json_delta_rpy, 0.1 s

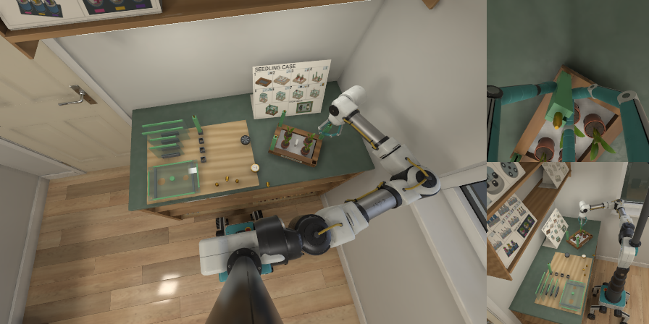R 493 -532 115, 3 -2 -100, -87 50 -3, 11, tips 0 -23 198, 4 4 195, -4 4 195. Base. Camera 53 -21 1031, 36 -5 -93, -17 -99 -1

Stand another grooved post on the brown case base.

{"arm": {"grip": 0.17, "thumb": {"thumb_x": 0.0, "thumb_y": -3.0, "thumb_z": 0.0}, "index": {"index_x": -2.0, "index_y": 0.0, "index_z": -1.0}}}
